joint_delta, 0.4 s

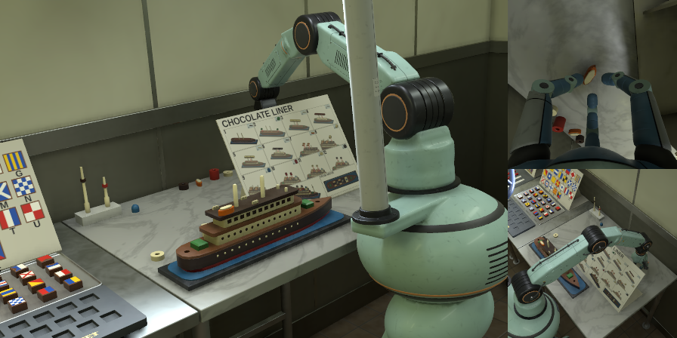R joints 11 57 64 2 53 -141, 624 -117 865, 0 1 -100, -63 77 0, 33, tips 0 -24 146, 22 12 146, -21 12 147. Torso joints 304. Base. Camera -776 1048 1430, 75 -59 -30, -63 -77 -6

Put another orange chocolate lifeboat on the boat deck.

R499521493500486501505t500497500i502502500m498501500
